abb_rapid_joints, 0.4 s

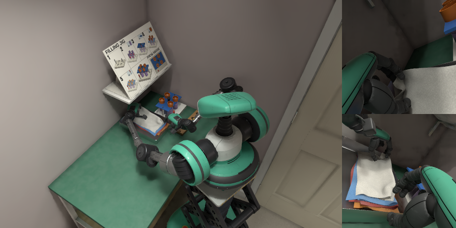R joints 98 29 -117 124 11 -85 119, 484 -15 89, 44 8 -89, 90 -7 44, 35, tips 15 22 124, 24 71 126, 7 72 126, -10 40 66, -21 40 59. L joints 62 11 -38 41 91 -35 -57, 739 49 52, 33 -39 -86, -65 57 -51, 34, tips 15 -22 124, 23 -71 126, 6 -71 125, -10 -40 66, -21 -39 59. Torso joints 239. Base. Camera -397 657 1273, 56 -44 -70, -61 -79 1
T_ROB_R: MoveAbsJ [97.8,29.4,-116.7,124.0,11.5,-85.4,118.7], vmax, fine, tool0;
T_ROB_R: g_MoveTo 34.8;
T_ROB_R: Set_thumb [14.7,21.6,124.5];
T_ROB_R: Set_index [24.1,71.2,125.6];
T_ROB_R: Set_middle [6.6,71.7,125.6];
T_ROB_R: Set_ring [-9.9,39.9,65.9];
T_ROB_R: Set_little [-21.3,39.5,59.1];
T_ROB_L: MoveAbsJ [62.0,11.4,-38.5,41.3,90.9,-35.1,-56.8], vmax, fine, tool0;
T_ROB_L: g_MoveTo 34.5;
T_ROB_L: Set_thumb [14.9,-21.9,124.3];
T_ROB_L: Set_index [23.3,-71.4,125.7];
T_ROB_L: Set_middle [6.0,-71.4,125.0];
T_ROB_L: Set_ring [-10.1,-40.1,66.1];
T_ROB_L: Set_little [-21.4,-39.1,59.4];
Set_torso [239.0];
Set_base [0.0,0.0,0.0];

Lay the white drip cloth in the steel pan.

T_ROB_R: g_MoveTo 34.6;
T_ROB_R: Set_thumb [14.6,21.4,124.7];
T_ROB_R: Set_middle [6.7,71.9,125.7];
T_ROB_R: Set_little [-21.1,39.5,59.1];
T_ROB_L: MoveAbsJ [62.0,11.1,-38.2,40.6,91.1,-35.0,-57.7], vmax, fine, tool0;
T_ROB_L: g_MoveTo 34.6;
T_ROB_L: Set_thumb [14.9,-21.6,123.9];
T_ROB_L: Set_index [23.4,-71.6,125.7];
T_ROB_L: Set_middle [6.2,-71.2,125.1];
T_ROB_L: Set_ring [-10.1,-40.2,65.7];
T_ROB_L: Set_little [-21.3,-39.3,59.0];
